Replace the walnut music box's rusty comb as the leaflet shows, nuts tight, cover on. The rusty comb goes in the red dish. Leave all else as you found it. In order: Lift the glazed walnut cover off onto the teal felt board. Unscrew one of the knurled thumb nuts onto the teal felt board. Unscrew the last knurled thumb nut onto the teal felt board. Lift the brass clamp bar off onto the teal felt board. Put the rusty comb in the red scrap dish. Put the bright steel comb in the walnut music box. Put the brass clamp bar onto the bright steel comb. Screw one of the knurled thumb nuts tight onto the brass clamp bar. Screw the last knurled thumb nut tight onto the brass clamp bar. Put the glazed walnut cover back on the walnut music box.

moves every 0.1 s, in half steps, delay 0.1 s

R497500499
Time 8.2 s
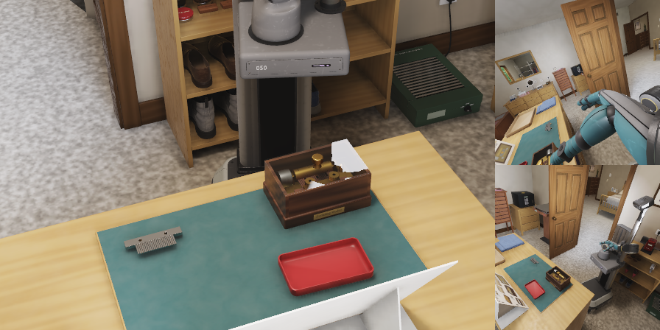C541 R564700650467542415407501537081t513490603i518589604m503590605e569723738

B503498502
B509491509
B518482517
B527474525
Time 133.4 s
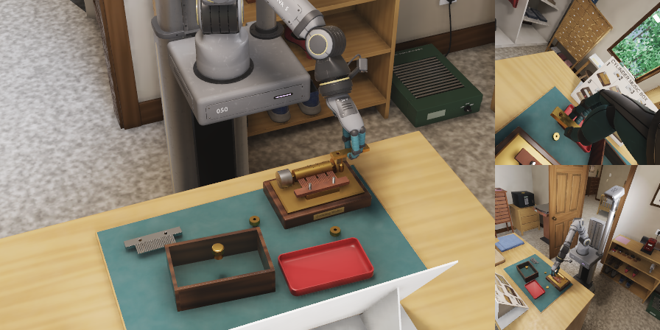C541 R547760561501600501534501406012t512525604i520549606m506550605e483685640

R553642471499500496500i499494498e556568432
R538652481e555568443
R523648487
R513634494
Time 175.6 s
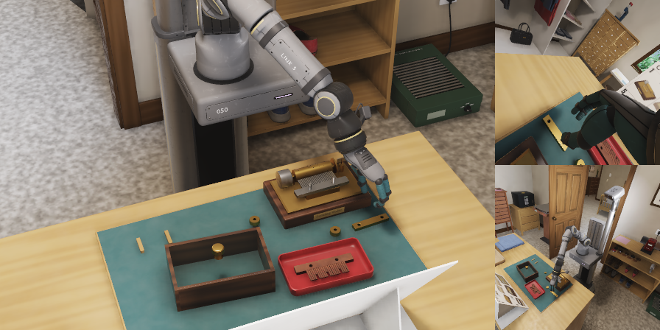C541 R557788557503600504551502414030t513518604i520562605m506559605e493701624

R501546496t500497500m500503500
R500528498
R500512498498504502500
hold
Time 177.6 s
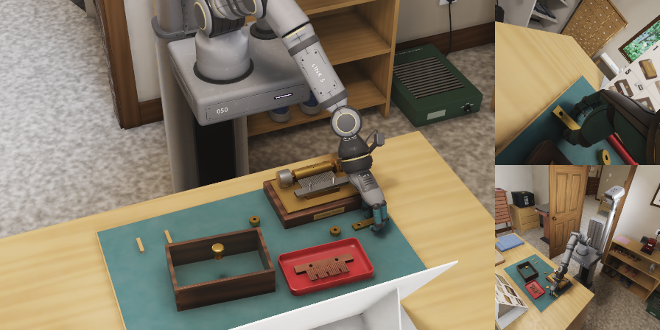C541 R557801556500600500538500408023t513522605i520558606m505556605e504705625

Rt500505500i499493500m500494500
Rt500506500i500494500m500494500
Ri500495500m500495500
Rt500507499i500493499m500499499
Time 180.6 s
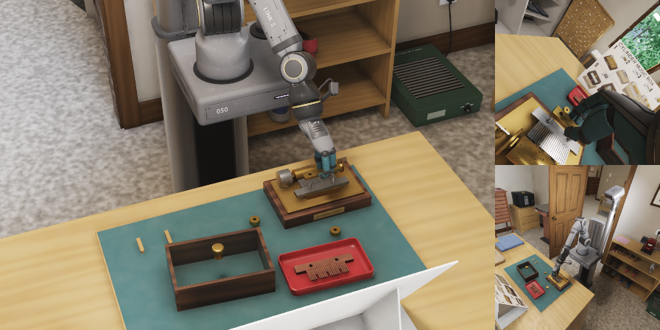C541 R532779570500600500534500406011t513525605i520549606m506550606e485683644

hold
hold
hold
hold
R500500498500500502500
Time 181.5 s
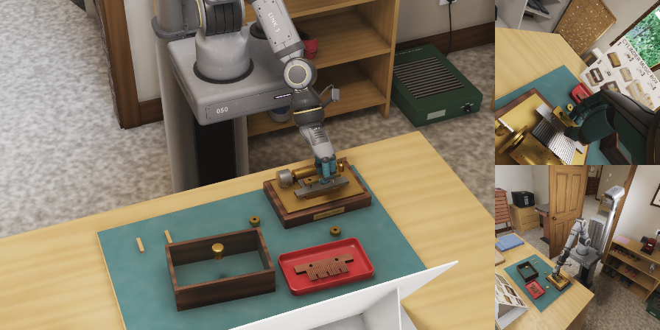C541 R532782570499600500533501406011t513525605i520549606m506550606e487684643

R500510500
hold
hold
hold
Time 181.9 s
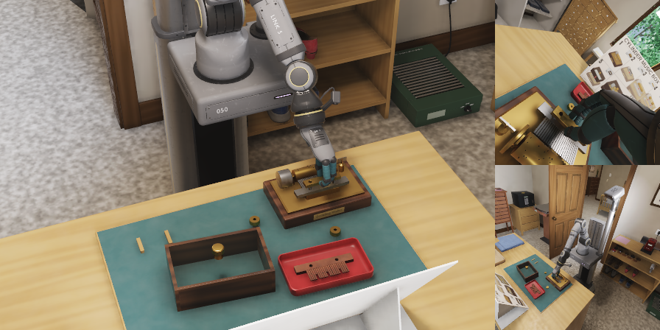C541 R532783570498600501533501406011t513525605i520549606m506550606e488684642

hold
R498508500
R498514500502500498500
R498516500
R500514500502498498500t502509498i499496499m499496498
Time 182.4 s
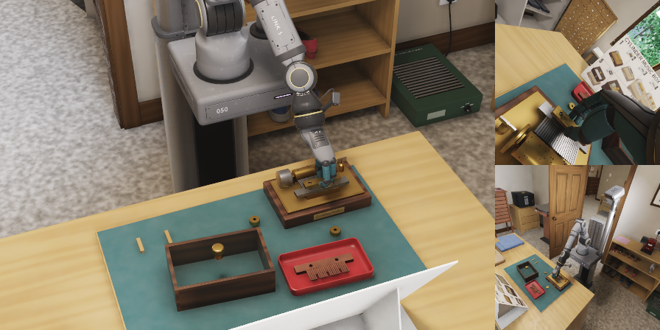C541 R532784570498600501533501406011t513525605i520549606m506550606e489685642

Rt501503499i500499499m500498499
Rt500499500i500501500m500501500
Rt500499500i500501500m500501500
Rt500498500i500502500m500502500
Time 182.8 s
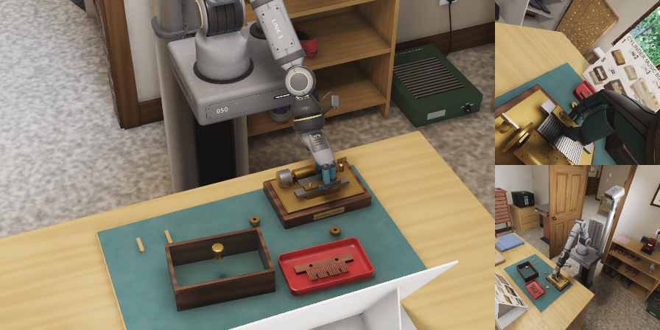C541 R532786570499600501534502406014t513524605i520551606m506551606e489685641

Rt500498500i500502500m500503500
Rt500495500i500507500m500507500
Rt500494500i500509500m500509500
Rt500496500
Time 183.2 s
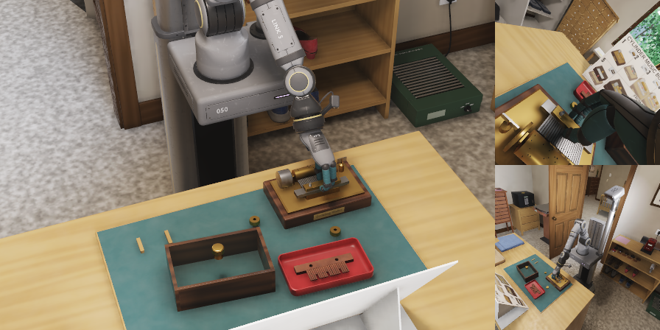C541 R532786570499600501534502406019t513522605i520553606m506554606e489685641

hold
hold
hold
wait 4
R499476496i500499500m500499500
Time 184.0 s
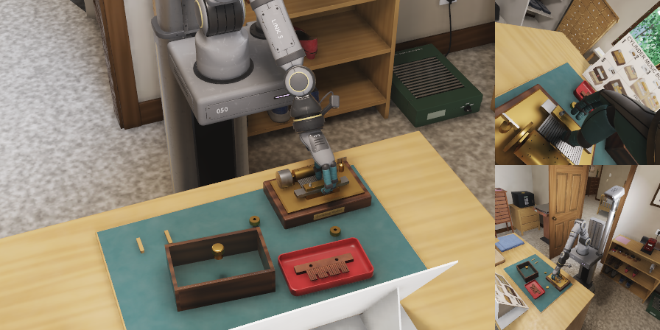C541 R532786570499600501534502406030t513518605i520561606m506561606e489685641

R501454490500494500500
R506440467500476500500
R513440444500454500500
R518458423500438498500
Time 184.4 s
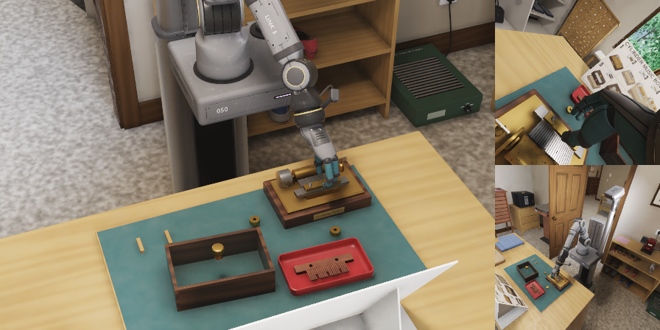C541 R533780568498600501540502408030t513518605i520560606m506560606e485684641

R519478413499428496500
R517510415499424494500
R513540426499422494500
R509568442497422494500
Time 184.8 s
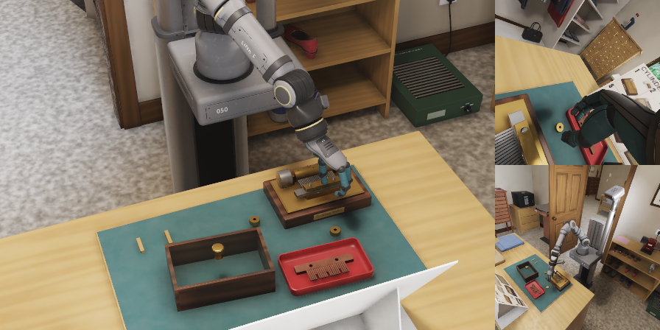C541 R536778555498600502571502429030t513518605i520560606m506560606e470695626

R505584461498426496500
R501586478498440496500
R498576488498456498500
R499552494
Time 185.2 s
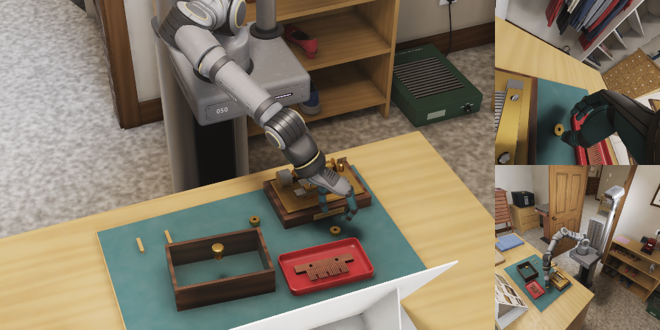C541 R537790549500600501592500460030t513518605i520560606m506560606e462718613

R500528498
R500512500
R500504502500498500500
hold
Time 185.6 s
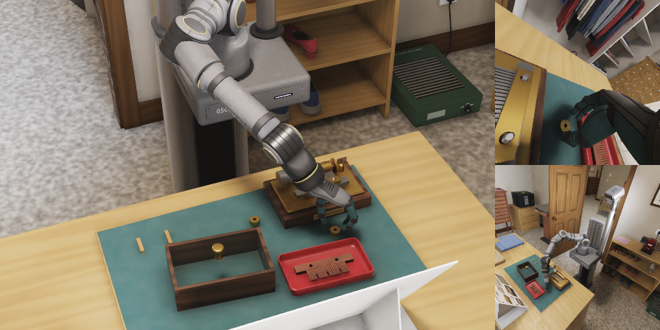C541 R537795549500600500594500467030t513518605i520560606m506560606e462725611

hold
R500514500
R500526500
R500534500
R500530502
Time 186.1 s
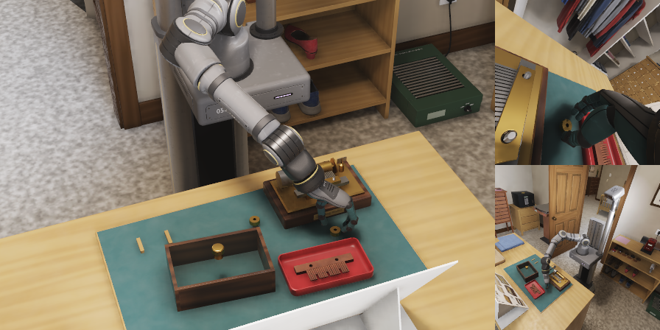C541 R537796549500600500595500467030t513518605i520560606m506560606e462726610

R500520502
hold
R500504500
Rt500505500i500496500m500496500
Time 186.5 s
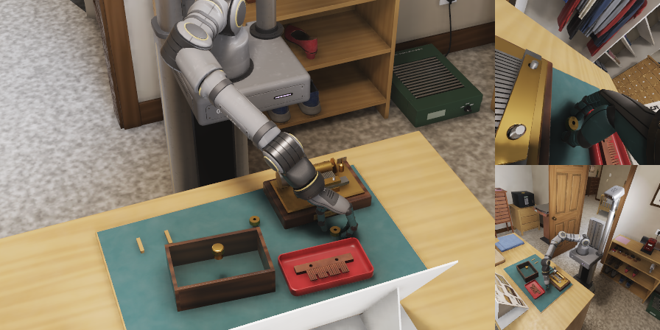C541 R537800549500600500595500467030t513518605i520560606m506560606e463727610

Rt500507500i500494500m500494500
hold
Rt500507498i499496499m499496499
Rt501518494i498491497m499491496
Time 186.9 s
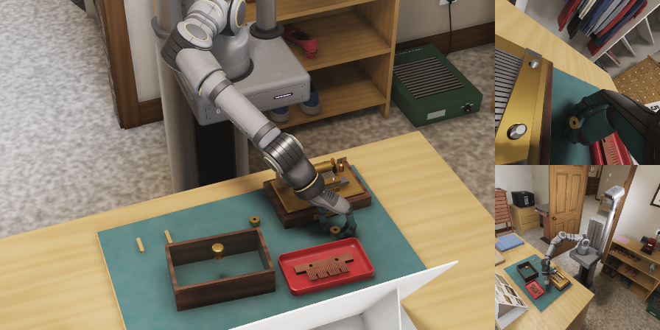C541 R537801549500600500595500468019t513523605i520555606m506555606e463728610

Rt500502500i500499500m500498500
Rm500499500
Rt501508498i500496499m500496499
Rt502516494i499492497m500492496
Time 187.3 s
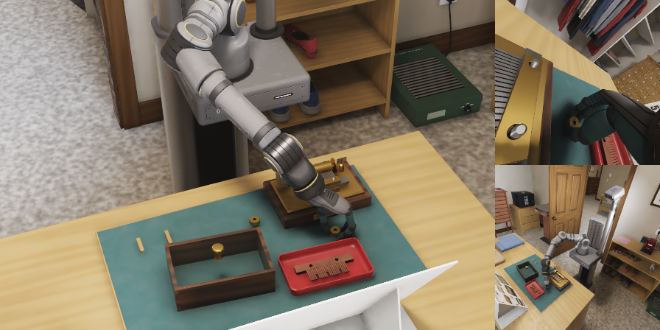C541 R537801549500600500595500467017t513525605i520554605m505555606e463728610

Rt501512496i499495498m500494497
Rt501507497i499497499m500496498
R500496500t500506498
R500488500t501509498i499496499
